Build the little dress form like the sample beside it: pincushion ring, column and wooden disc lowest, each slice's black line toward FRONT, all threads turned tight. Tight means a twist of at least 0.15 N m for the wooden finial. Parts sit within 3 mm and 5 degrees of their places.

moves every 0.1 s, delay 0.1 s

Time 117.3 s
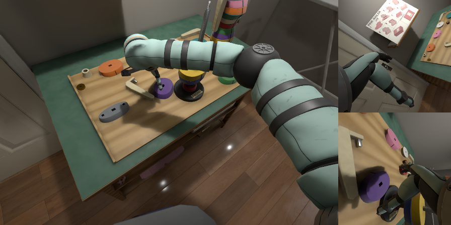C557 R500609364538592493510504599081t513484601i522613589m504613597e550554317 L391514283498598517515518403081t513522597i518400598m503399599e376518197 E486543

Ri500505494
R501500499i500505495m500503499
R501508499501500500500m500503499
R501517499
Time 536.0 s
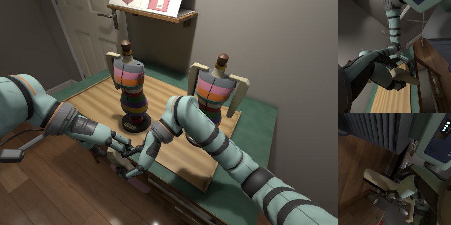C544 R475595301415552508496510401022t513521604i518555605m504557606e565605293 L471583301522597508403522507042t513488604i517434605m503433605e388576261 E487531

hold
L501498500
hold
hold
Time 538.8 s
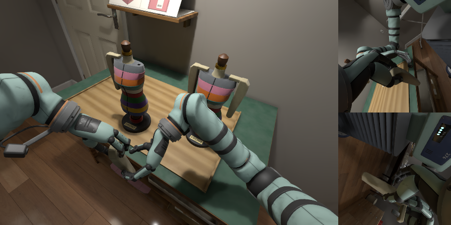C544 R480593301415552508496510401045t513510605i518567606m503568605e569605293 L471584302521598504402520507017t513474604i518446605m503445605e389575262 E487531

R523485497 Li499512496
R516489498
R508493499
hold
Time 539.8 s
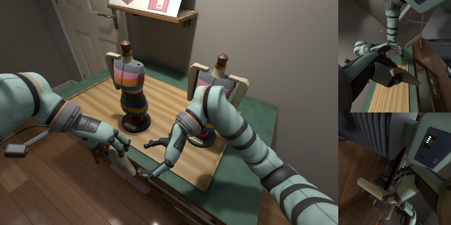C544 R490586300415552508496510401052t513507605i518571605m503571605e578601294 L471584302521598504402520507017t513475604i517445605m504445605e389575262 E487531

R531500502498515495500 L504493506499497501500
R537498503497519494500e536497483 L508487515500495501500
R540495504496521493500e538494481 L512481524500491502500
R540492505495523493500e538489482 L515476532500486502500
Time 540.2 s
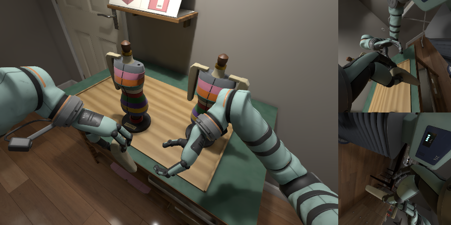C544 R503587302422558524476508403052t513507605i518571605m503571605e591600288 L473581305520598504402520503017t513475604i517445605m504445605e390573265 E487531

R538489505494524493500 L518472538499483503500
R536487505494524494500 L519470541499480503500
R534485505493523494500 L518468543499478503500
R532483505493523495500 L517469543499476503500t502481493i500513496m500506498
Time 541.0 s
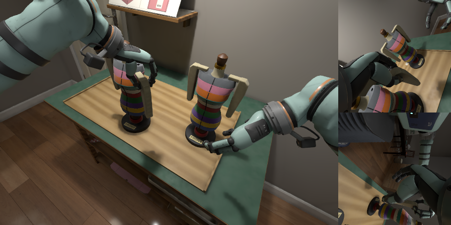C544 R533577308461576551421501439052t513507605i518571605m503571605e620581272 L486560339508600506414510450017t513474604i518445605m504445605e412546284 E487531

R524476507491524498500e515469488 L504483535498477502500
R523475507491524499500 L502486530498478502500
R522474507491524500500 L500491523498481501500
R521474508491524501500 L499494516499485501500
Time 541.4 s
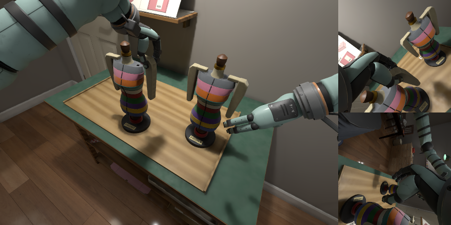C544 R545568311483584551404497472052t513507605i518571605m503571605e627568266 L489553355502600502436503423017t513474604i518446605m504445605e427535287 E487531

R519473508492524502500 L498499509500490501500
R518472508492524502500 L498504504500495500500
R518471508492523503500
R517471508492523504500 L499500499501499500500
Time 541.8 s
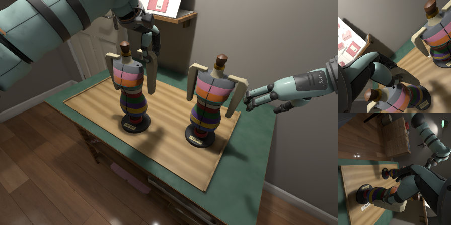C544 R556555316499591540401493513052t513507605i518571605m503571605e629554262 L489552362500600500453500412017t513474604i518446605m504445605e433533288 E487531

R516471508493524505500
R516470508494524505500
R515470508494524506500 Lt503481493i499512496
R513470507494524507500
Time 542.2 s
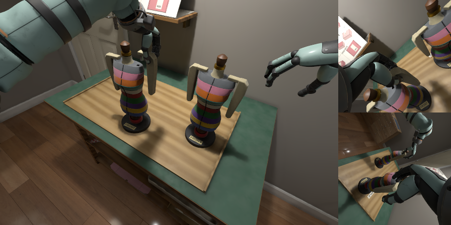C544 R564543319504596529413490548052t513507605i518571605m503571605e629544259 L489553362500600501454501411017t513474604i518446605m504445605e433533288 E487531

R512470506495524508500
R511470506496524508500
R509472505497523508500
R507474503498521507500
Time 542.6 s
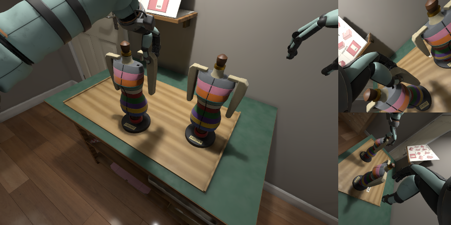C544 R570530323501598519438486577052t513507605i518571605m503571605e628534258 L489553362500600501454501411017t513474604i518445605m504445605e433533288 E487531

R505479501499517506500
R503484500499514505500
R502486499500511504500
R501488498500509503500
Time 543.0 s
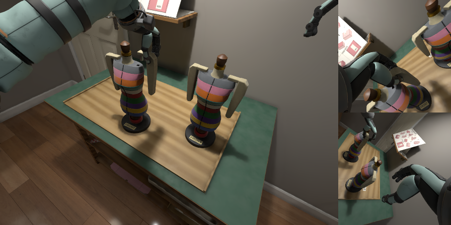C544 R573522324496599516463484591052t513507605i518571605m503571605e626528258 L489553362500600501454501411017t513474604i518445605m504445605e433533288 E487531

R500493498500506502500
hold
hold
hold
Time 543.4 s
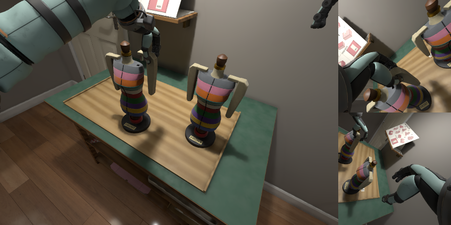C544 R573519324494598516472483594052t513507605i518571605m503571605e625527258 L489553362500600501454501411017t513474604i518445605m504445605e433533288 E487531

hold
R498498498 L498498497
R497498497
L498499498
hold
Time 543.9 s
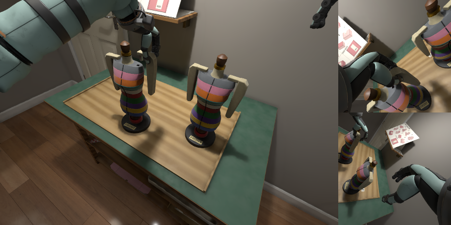C544 R572519324495598517471483594052t513507605i518571605m503571605e625526258 L489552362500600501454501411017t513474604i518445605m504445605e433533288 E487531

hold
L499498498
L497500499500501500500
L493504501
L491507502501501499500
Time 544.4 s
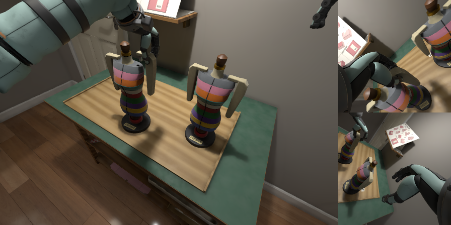C544 R572519324495598517471483594052t513507605i518571605m503571605e625526258 L488553363500600501453501412017t513474604i518445605m504445605e432533288 E487531

L492507502
L495505500501501500500
L498501499
hold
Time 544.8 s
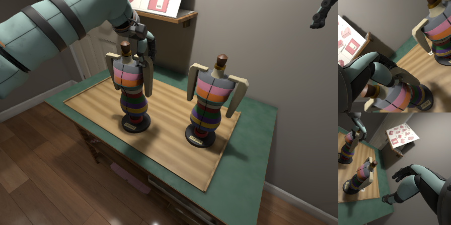C544 R572519324495598516471483594052t513507605i518571605m503571605e625526258 L486556364501600502452502412017t513474604i518445605m504445605e430536288 E487531

L499498498
hold
L498501498
L499504498
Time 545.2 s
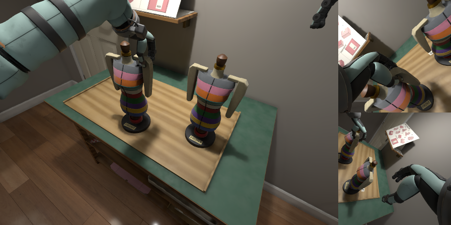C544 R572519324495598517471483594052t513507605i518571605m503571605e625526258 L485557364501600502452502412017t513474604i518445605m504445605e430536288 E487531

L499505498
L499502498499500500500
hold
hold
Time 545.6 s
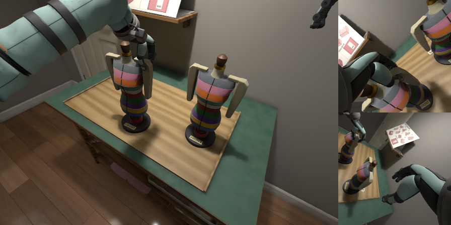C544 R572519324495598516471483594052t513507605i518571605m503571605e625526258 L485559364501600501452501412017t513474604i518445605m504445605e429537288 E487531

hold
L499502499501500500500
L499505499
L499505498
L499504498
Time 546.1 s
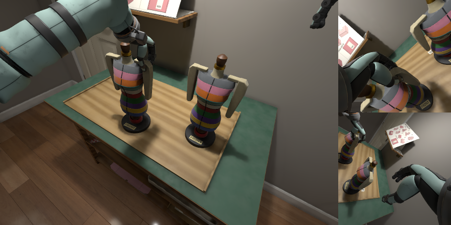C544 R572519324495598517471483594052t513507605i518571605m503571605e625526258 L485560364501600502452502412017t513474604i518445605m504445605e429538288 E487531

hold
hold
hold
Lt501490497i500506498m500503498
Lt499500500i500501500m500501500
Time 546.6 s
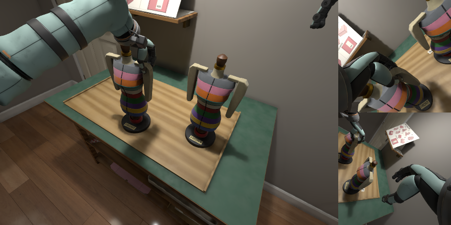C544 R572519324495598517471483594052t513507605i518571605m503571605e625526258 L485562364501600502452502412017t513474604i518445605m504445605e428539288 E487531

Lt500501500i500499500m500499500
Lt500501500i500498500m500498500
Lt500501500i500498500m500497500
Lt500502500i500497500m500497500
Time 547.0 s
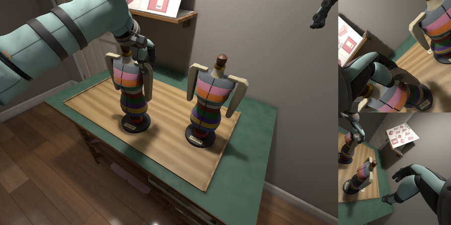C544 R572519324495598517471483594052t513507605i518571605m503571605e625526258 L485562364501600502452502412021t513477604i518443605m504443605e428539288 E487531

Lt500509500i500492500m500492500
Lt500509500m500494500
hold
hold
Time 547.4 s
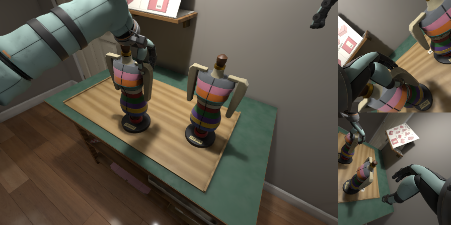C544 R572519324495598517471483594052t513507605i518571605m503571605e625526258 L485562364501600502452502412034t513483604i518437605m504436605e428539288 E487531

Lm500499500
hold
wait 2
L499495499
L499487499
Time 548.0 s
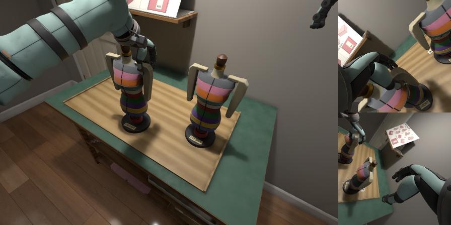C544 R572519324495598517471483594052t513507605i518571605m503571605e625526258 L485561364501600502452502412039t513486604i518435605m504435605e428539288 E487531

L500479498
L500472497
L499470498
L499471498
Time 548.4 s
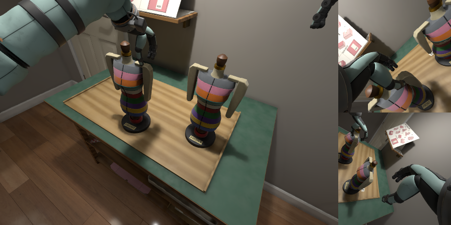C544 R572519324495598517471483594052t513507605i518571605m503571605e625526258 L485552364501600502452502412039t513486604i518435605m504435605e431535288 E487531

L499476498
L499483498
L499490498
L499494498
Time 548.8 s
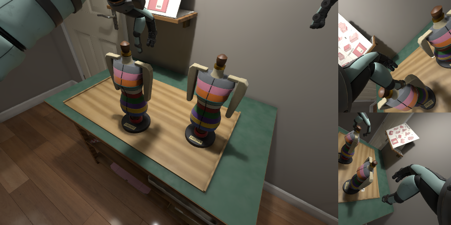C544 R572519324495598517471483594052t513507605i518571605m503571605e625526258 L485544364501600502452502412039t513486604i518435605m504435605e435529287 E487531

hold
hold
hold
L491497491
L481494484
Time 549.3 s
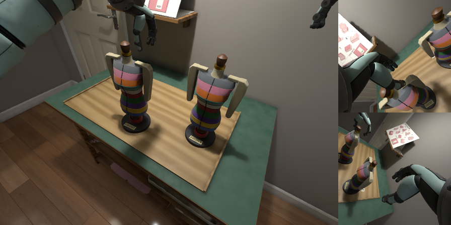C544 R572519324495598517471483594052t513507605i518571605m503571605e625526258 L485543364501600502452502412039t513486604i518435605m504435605e436528287 E487531

L472491478
L466489473
L461487469
L457485467
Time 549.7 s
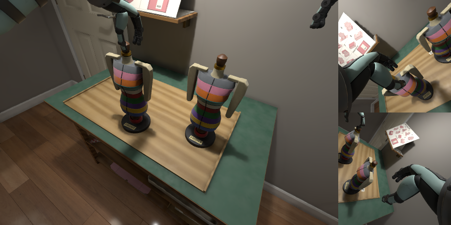C544 R572519324495598516471483594052t513507605i518571605m503571605e625526258 L475540355501600502452502412039t513486604i518435605m504435605e420529284 E487531

L455484467
L454484467
L454484466499499500500
L453484466500497500500
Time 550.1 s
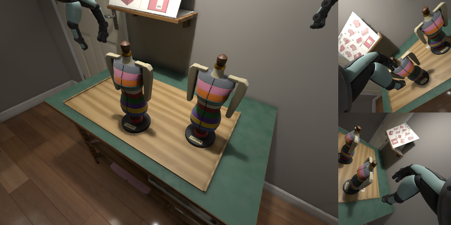C544 R573519324494598517471483594052t513507605i518571605m503571605e625527258 L456534342501600503452503412039t513486604i518435605m504435605e401528274 E487531

L454484465501494499500
L455485464501490499500
L455486463502487499500
L456487462503485499500
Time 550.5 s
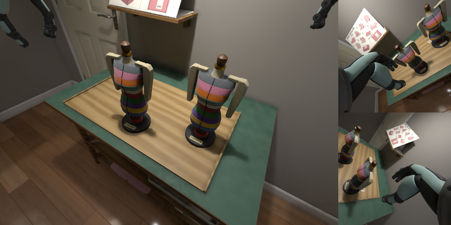C544 R573519324494598516471483594052t513507605i518571605m503571605e625527258 L439529329502600504458505409039t513486604i518435605m504435605e386526258 E487531

L457489461503483499500
L458490459503481499500
L459491458504482499500
L460492458504483499500
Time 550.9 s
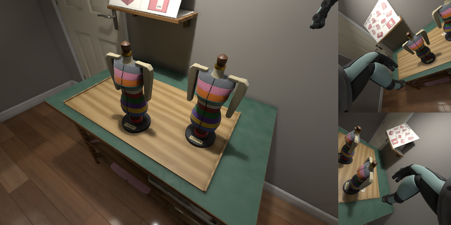C544 R573519324495598516471483594052t513507605i518571605m503571605e625527258 L418524311501599511484511402039t513486604i518435605m504435605e375525236 E487531

L462492460503485500500
L465492464502488500500
L471493470501492500500
L477494477500495500500
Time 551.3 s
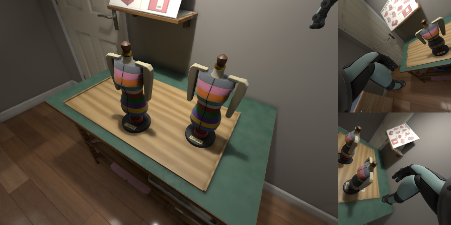C544 R573519324495598517471483594052t513507605i518571605m503571605e625527258 L401521295499599517507517402039t513486604i518435605m504435605e372524212 E487531

L481494483500497501500
L485495486
L492497491500499500500
hold
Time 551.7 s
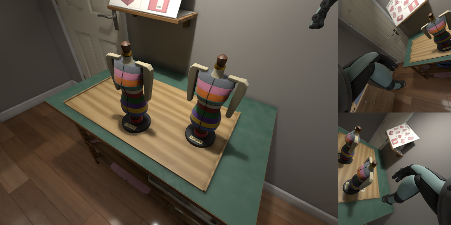C544 R573519325495598516471483594052t513507605i518571605m503571605e625526258 L392519287498598517511517402039t513486604i518435605m504435605e373524201 E487531

L500499499
hold
hold
hold
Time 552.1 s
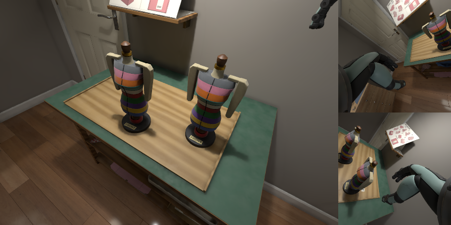C544 R573519325495598517471483594052t513507605i518571605m503571605e625526258 L391519286498599517512517402039t513486604i518435605m504435605e374524200 E487531

hold
hold
hold
hold
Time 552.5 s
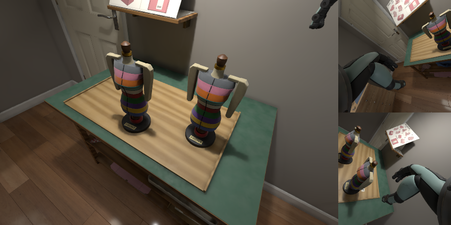C544 R573519325495598517471483594052t513507605i518571605m503571605e625526258 L391519286498599517512517402039t513486604i518435605m504435605e374524201 E487531

done
